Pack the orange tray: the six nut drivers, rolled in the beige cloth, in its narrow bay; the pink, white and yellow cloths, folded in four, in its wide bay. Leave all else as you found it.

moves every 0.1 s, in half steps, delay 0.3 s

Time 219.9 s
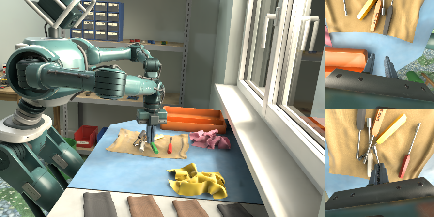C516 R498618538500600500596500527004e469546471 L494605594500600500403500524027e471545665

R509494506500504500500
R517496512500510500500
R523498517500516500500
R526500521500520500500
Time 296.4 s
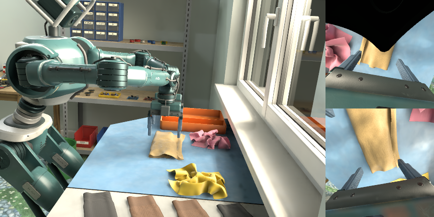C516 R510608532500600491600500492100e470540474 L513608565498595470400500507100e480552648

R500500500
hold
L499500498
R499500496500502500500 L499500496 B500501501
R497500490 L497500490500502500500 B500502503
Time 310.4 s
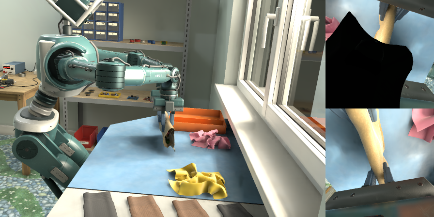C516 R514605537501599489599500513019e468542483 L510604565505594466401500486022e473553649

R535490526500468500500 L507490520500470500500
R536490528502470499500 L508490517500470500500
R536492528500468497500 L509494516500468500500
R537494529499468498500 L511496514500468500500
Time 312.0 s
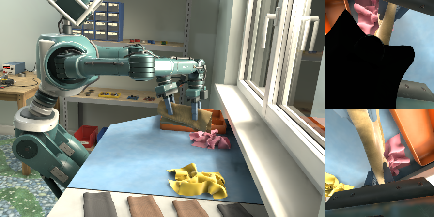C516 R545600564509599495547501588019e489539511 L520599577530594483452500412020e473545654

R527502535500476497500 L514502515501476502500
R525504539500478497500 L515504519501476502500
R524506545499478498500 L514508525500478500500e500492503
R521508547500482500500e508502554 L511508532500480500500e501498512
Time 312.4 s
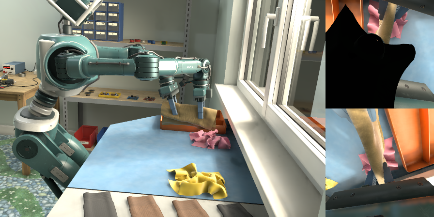C516 R551600572509600497527500596019e493540520 L525600580533594490472500404020e473545652

R518508547502486499500 L508508534500484500500e501500517
R514506545500492497500 L506508538
R508510544 L502510542501498502500
R507508542 L500508543
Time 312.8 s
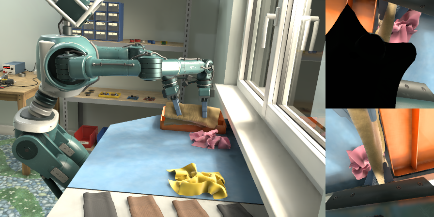C516 R555602582509600499511500599018e495542531 L528601585534594496488500401019e473545653

R505508539 L499508541
R505508534 L499506536
R505508529 L499506531
R504508525 L498506527
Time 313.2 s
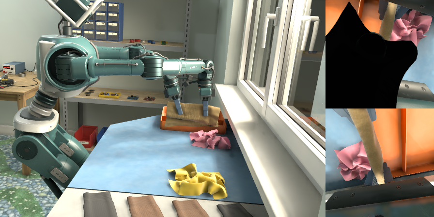C516 R557603592510600499507500600018e496543542 L530603594535594497492500400019e473545660

R503508523 L498506527
R503508520 L498504524
R503508518 L499504521
R502508509
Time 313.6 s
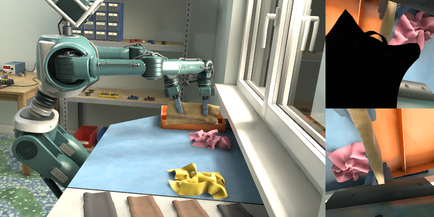C516 R558604598510599499507500600019e496545549 L530604600535594496492499400019e472546666

hold
hold
hold
hold
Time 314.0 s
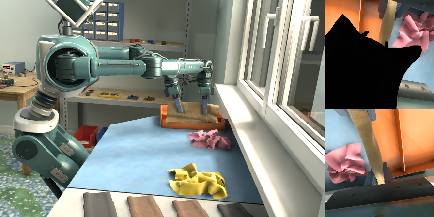C516 R558604603511599499507500600018e495545554 L531605605535594496491499400019e472547670

hold
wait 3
R502494499 L498488501
R502482499 L497476502
R502478499 L497474502
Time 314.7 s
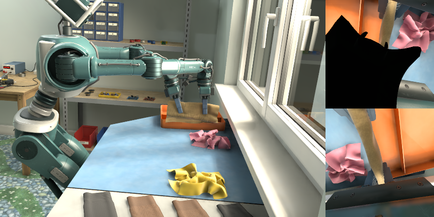C516 R558604603511599500507500600018e495545554 L530605605534594496491499400019e472547670

R502480499500500500500e500486503 L497478500500498500500
R502488503500498500500e498488507 L498488504
R502498509 L499496508500498500500
R502502513499498498500 L498502511500496500500
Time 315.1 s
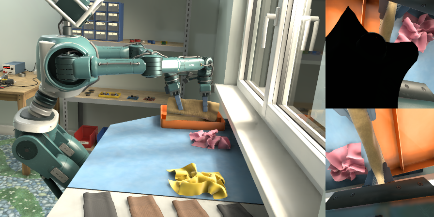C516 R558601603510599500507500600018e495544555 L530601605534594497493500400019e472545670

R502502516499496498500 L498502514500496500500
R503502520500496500500 L501502517500494500500
R503504520500496500500 L501502517
R502504513 L498502511501498502500
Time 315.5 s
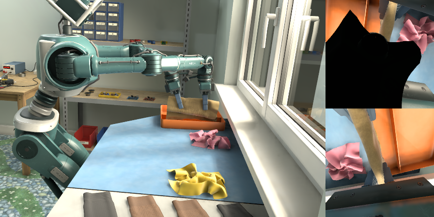C516 R558600606510599500505500600018e495543557 L531600607534594498495499400019e471544671

hold
hold
hold
hold
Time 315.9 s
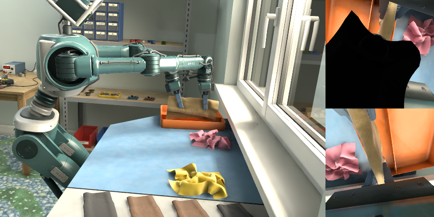C516 R558601610510599500502500600018e493544564 L531600610534594499498499400019e471544673

hold
hold
hold
hold
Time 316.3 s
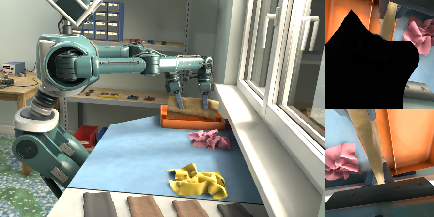C516 R558601610510599500502500600018e493544564 L531600610534594499498499400019e471544673

hold
hold
hold
hold
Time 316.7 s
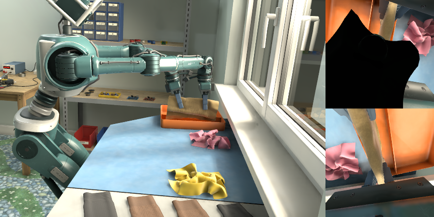C516 R558601610510599500502500600018e493544564 L531600610534594499498500400019e471544673

hold
hold
hold
hold
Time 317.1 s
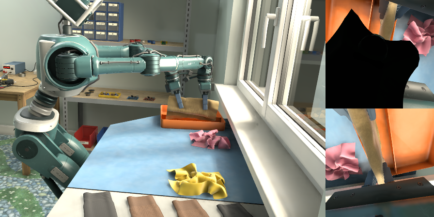C516 R558601610510599500502500600018e493544564 L531600610534594499498500400019e471544673

R502500496
R503506490500498500500 L497506490502498499500
R501514484500496500500 L498516481502496499500
R502520483502496499500 L497520480502496499500
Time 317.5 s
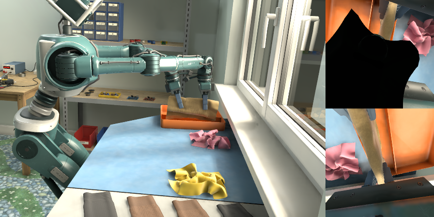C516 R558601610510599500502500600018e493544564 L531600610534594499498500400019e471544673

R502522486 L498520484502496499500
R502522493502500499500 L500522493
R502524499 L497524500503500500500
R502524503502500499500 L498524504
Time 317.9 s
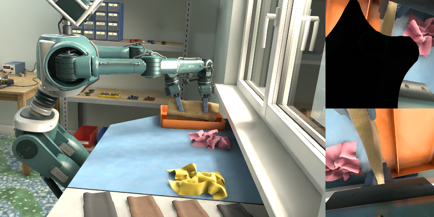C516 R558604607510599501499499600018e494545560 L531604607534594501500501400019e472546670

R501524504 L499524506e502502499
R502524506503500500500 L499524506502498499500
R502522506 L499522508
R502518506502500499500 L499518508503500500500
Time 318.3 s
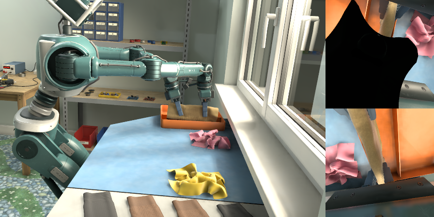C516 R559609607510599502499498600018e495548559 L531609607534594502500502400019e472548668

R502516509 L499514508503500500500
R502514509502500499500 L500514510
R502516509 L500514513503498500500
R501518512503502500500 L500514513
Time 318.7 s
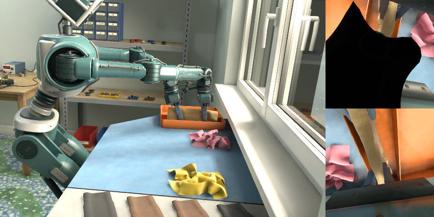C516 R559614609510599504499496600018e494551560 L531614609534594503501503400019e472549669

R501518512 L498512514
R500518513 L499512516503498500500
R500516510501500502500 L498510514
R499510506 L499508508
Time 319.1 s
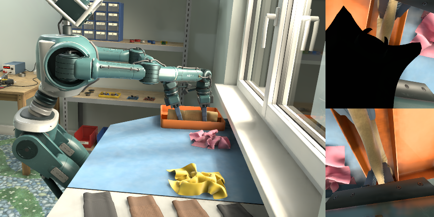C516 R559616612511599506499494600018e493553563 L531616611535594504501504400019e472551670

R501508502
hold
hold
hold
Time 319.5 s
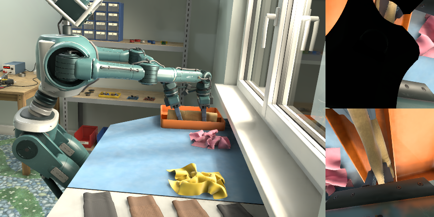C516 R559617614511599506499494600018e492554567 L531617613535593505501505400020e471551671

hold
R500508500500500500504 L500506503501498502504
R500506500 L498504504
R502504499500502500510 L500504503501498502510
R500502497500502500503 L498504501
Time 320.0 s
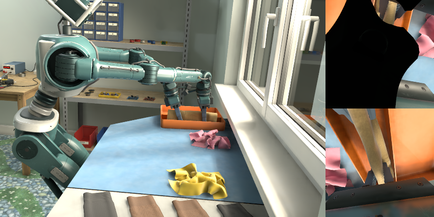C516 R559617614511599506498494600018e492554568 L531617613535594505501505400020e471551671

R499498498 L498498497
R499498496500500500503 L498496494499500498497
R501498494500500500510 L500498493499500498506
R500498493 L500500493
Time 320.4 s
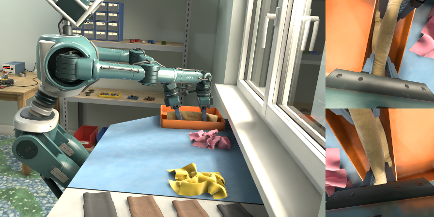C516 R559618614511599506499494600026e492554567 L531618614534594506502506400030e471551671

R498500494500498500507 L500500493500500500516
R499500496 L501500494
R499500496500500500507 L501500494500500500507
R499498496 L499500496
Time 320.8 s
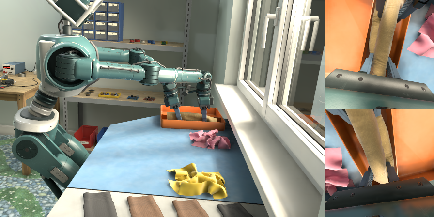C516 R559618612511599506499494600040e493554564 L531617612535594506502506400040e471551670

R501498494 L499498496
R500494497 L499492498
R500488500 L497486500
R500480500 L494480502
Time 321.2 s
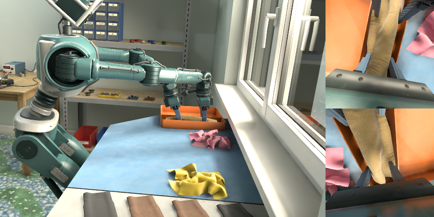C516 R559617611511599506499494600050e494554562 L530617611535594506502506400050e472551669

R500474500e502478499 L491476502
R498468501 L490468500
R498462501 L490462500
R499456498 L488456501
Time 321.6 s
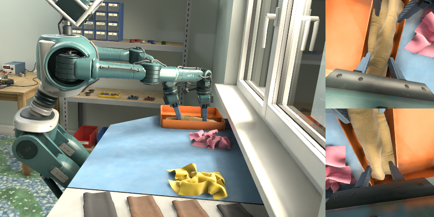C516 R559614611511599506499494600050e494552561 L530614611535594506502506400050e472550670

R500452500 L488454501
R500454500 L487454500
R500462500 L488462501
R500476500 L494478502
